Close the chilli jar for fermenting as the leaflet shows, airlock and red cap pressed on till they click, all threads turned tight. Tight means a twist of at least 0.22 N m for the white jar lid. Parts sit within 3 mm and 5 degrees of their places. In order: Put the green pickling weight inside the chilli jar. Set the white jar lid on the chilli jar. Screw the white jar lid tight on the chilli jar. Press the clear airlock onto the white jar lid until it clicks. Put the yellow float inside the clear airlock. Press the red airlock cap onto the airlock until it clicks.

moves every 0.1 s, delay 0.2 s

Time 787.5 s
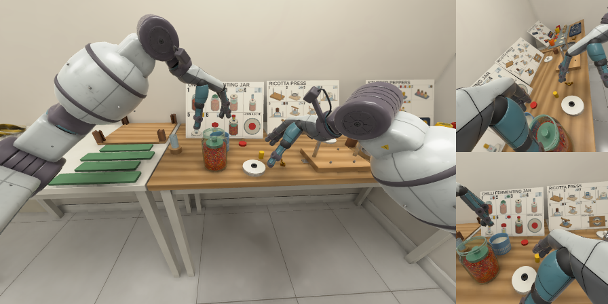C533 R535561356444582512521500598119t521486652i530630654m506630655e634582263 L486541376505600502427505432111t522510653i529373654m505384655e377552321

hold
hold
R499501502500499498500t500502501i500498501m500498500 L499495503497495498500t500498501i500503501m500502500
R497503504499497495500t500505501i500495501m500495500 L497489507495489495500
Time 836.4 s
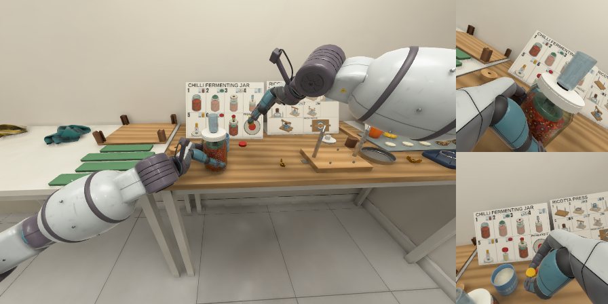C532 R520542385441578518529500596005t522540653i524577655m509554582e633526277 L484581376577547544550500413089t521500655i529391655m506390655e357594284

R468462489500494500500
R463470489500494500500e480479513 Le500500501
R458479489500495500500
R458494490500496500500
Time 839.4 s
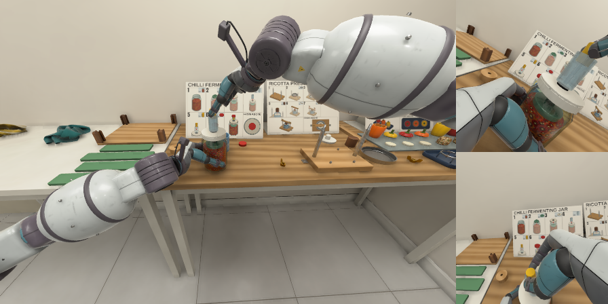C533 R488533375439579509514499599008t522539653i524578655m509555579e617518290 L484580375577547544550500413089t521500655i529391655m506390655e357594284

R504482492t500495500i499505500m500500501e504486494
R508480486500501500500t500491500i499508500m500501504
R509484486t500489500i499511500m500499505
R506488490t500489500i499510500m500498509
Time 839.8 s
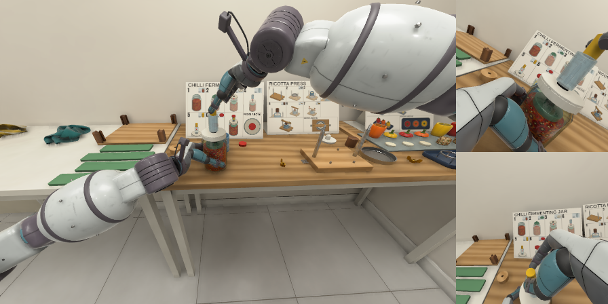C533 R488529373439578509514499599011t522537653i523580655m509555579e617515288 L484581375577547544550500413089t521500655i529391655m506390655e357594284

R503494495m500499509
Rm500500507
Rm500501504
Rm500500502
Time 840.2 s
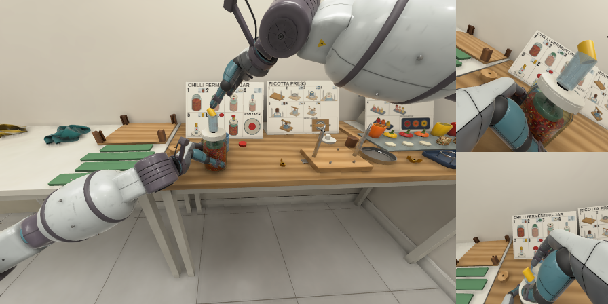C532 R491523369439578510515499599028t522524653i522592655m509554589e620513286 L484580375577547544550500413089t521500655i529391655m506390655e357594284

hold
hold
R498500502498503496500t500504500i500496500
R495500504496506492500t500507499i500493499m500500499
R492499505495509489500t500501500i500498500m500500501
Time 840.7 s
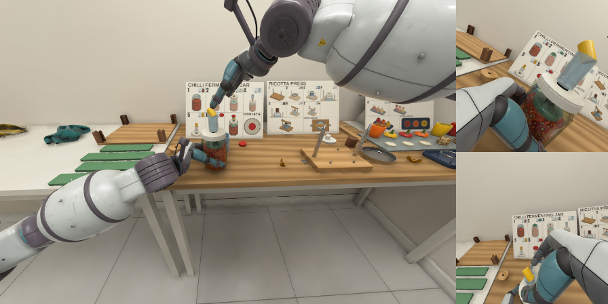C533 R491524369439578510515499599031t522523653i522593655m509554593e620513286 L484580375577547544550500413089t521500655i529391655m506390655e357594284

R492500506495511488500t500502500i500497500m500500501
R492500507495511487500t500499500i500501500m500500501
R492499507494511486500
R492500507494511486500
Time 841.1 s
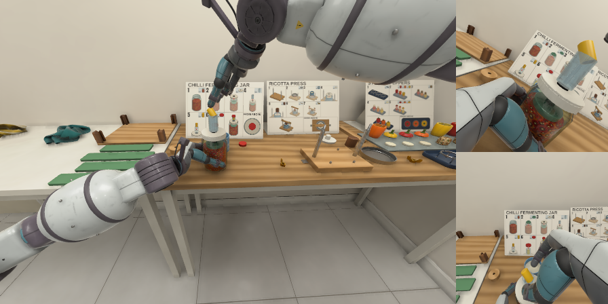C533 R489524371451587511527503596025t522526653i522589655m509554593e610503290 L484580375577547544550500413089t521500655i529391655m506390655e357594284

R492500507494511486500
R492500507494511486500
R492500507495512486500
R492500507495512486500
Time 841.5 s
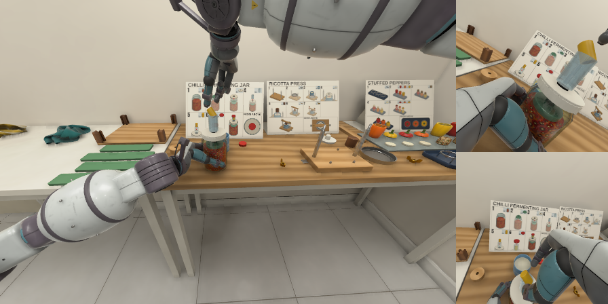C532 R487525374471595508543505590025t522527653i522589654m509554593e594492295 L484580375577547544550500413089t521500655i529391655m506390655e357594284

R492500507495511486500
R493500506495509488500
R494501505496507491500
R497500503498504495500
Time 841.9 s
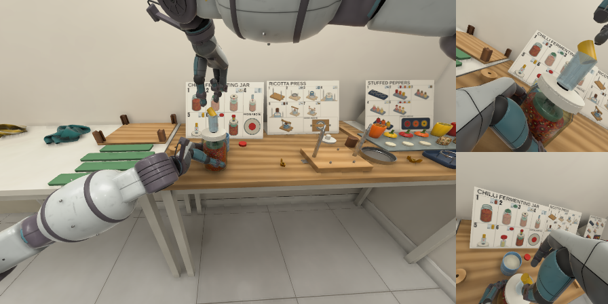C533 R484525376491600503558503581025t522526653i522589654m509554593e575483298 L484580375577547544550500413089t521500655i529391655m506390655e357594284

hold
hold
hold
Lt502469501
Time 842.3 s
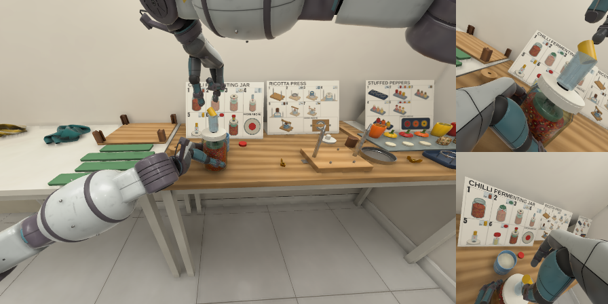C533 R483525377499600500564501577025t522526653i522589654m509554593e566481299 L484580375577547544550500413089t521500655i529391655m506390655e357594284

hold
R500501501
hold
hold
hold
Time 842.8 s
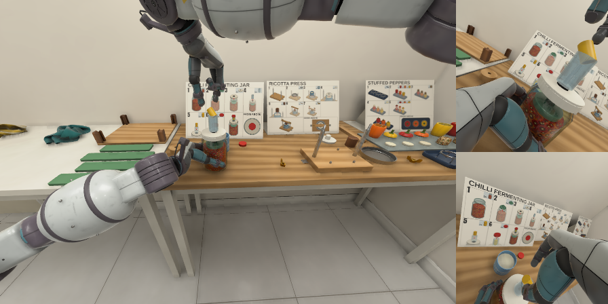C533 R483525377499600500564500577025t522526653i522589654m509554593e566481299 L484580375577547544550500413089t522500655i529391655m506390655e357594284

R501506498t500503500i500498500
R502512497i500497500m500500499
R502514497t501512498i502488498m500500497
R501513498t500501500i500499500m499500500
R500511499t500504499i501496499m499500500
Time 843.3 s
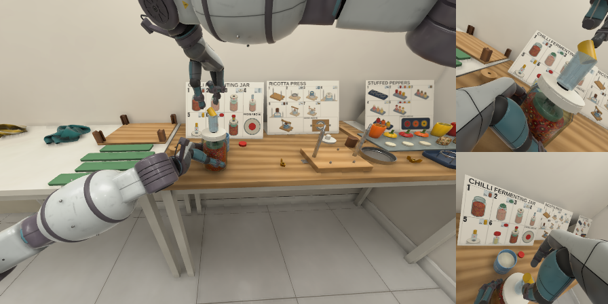C532 R483528377499600500564500577022t522528653i522588654m509554593e567483300 L484580375577547544550500413089t522500655i529391655m506390655e357594284

R500509500t499496501i499505501m500500502
R501505501
hold
hold
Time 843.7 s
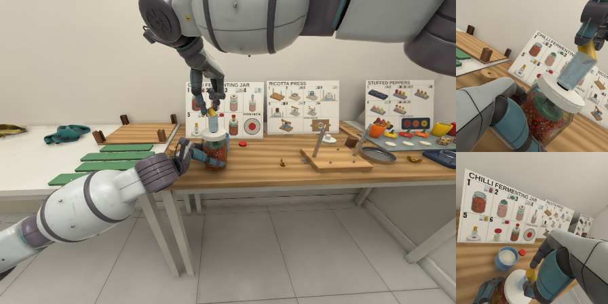C533 R484532376499600500564500577015t522533652i523583654m508554592e568485300 L484580375577547544550500413089t522500655i529391655m506390655e357594284

hold
R500501500500499499500t500503500i500498500
Rt500504500i500496500
R500501499t500504500
Rt500504500i501496500
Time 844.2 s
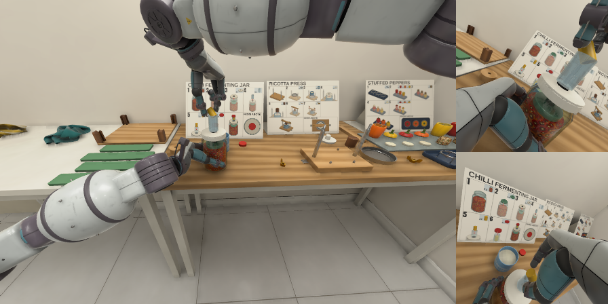C533 R484533376500600500563500577019t522531653i523586655m509554593e568485301 L484580375577547544550500413089t522500655i529391655m506390655e357594284

Ri501496500
Rt499503500i500496500
Rt500503500i500496500
Rt500503500i500496500
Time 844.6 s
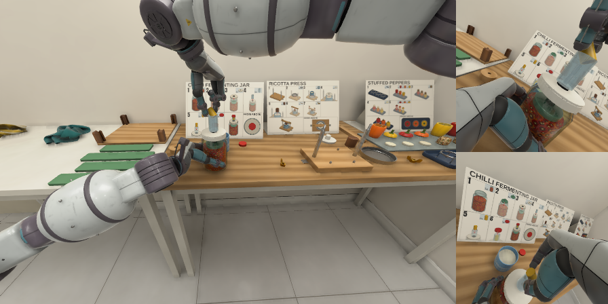C533 R484533376500600500563500578011t522536653i524581655m509554593e568485300 L484580375577547544550500413089t522500655i529391655m506390655e357594284

Rt500503500i500496500
Rt500501500i500499500
Rt501504499i501495499m500500497
R500500500500500501500t501508497i502491497m500499496
R501498500501500502500t501509497
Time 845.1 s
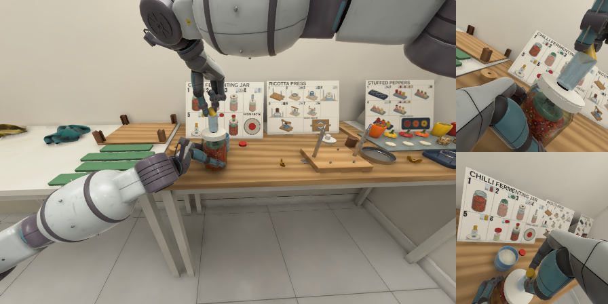C533 R484533376500600500563500578008t521538653i523577655m509554593e568485300 L484580375577547544550500413089t522500655i529391655m506390655e357594284

R501496500503500503500t500510498i501490497m500500496
R502496499505500506500t501510498m500500496
R503497498506500508500m500500496e521500494
R504498497508500511500m500500496
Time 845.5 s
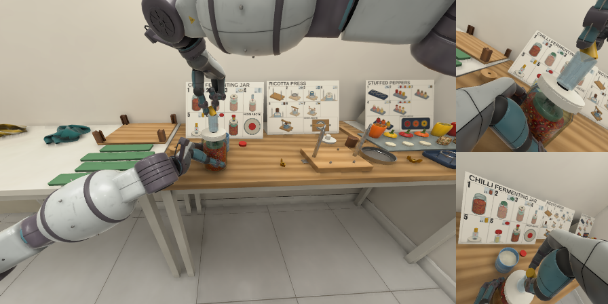C533 R484532376497600503563500578006t521539653i524576654m509554588e570485300 L484580375577547544549500413089t522500655i529391655m506390655e357594284

R504498496510500513500
R505499496510500514500m500500496
R505500497511500515500
R504501497511500515500m500501497
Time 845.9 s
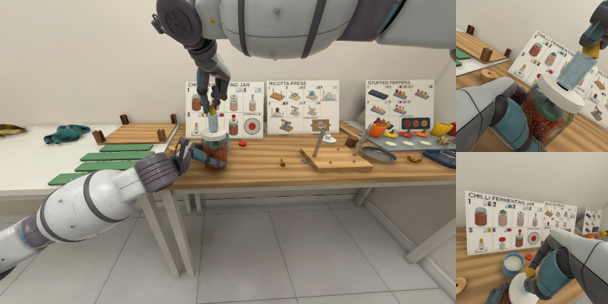C533 R485531375480597516563500578006t522539653i524576654m509554583e581486297 L484580375577547544549500413089t522500655i529391655m506390655e357594284

R504502496511500515500
R505502497511500515500
R505503497510500514500m500501498
R503503497509500512500
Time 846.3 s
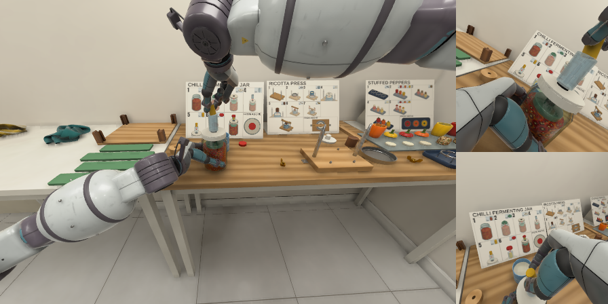C533 R486530374460586532563501577006t522539653i524576654m509555580e596493295 L484580375577547544549500413089t522500655i529391655m506390655e357594284

R502503497507500510500
R501503498505499507500
R502502500504500504500
R500502500502500502500
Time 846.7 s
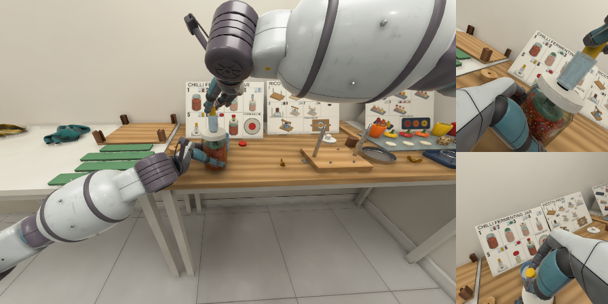C533 R487531374447573542563502578006t522539653i524576654m509556578e606501292 L484580375577547544549500413089t522500655i529391655m506390655e357594284

R500501500
hold
hold
R500502501499500500500
R501504501498500501500
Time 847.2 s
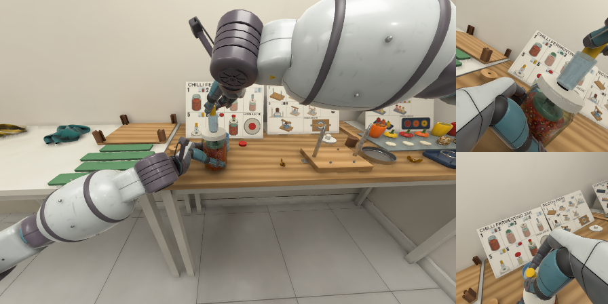C533 R487531374444571544563501578006t522539653i524576654m509556578e608503292 L484580375577547544550500413089t522500655i529391655m506390655e357594284

R501505501
R501504501499500501500
R500502501
hold
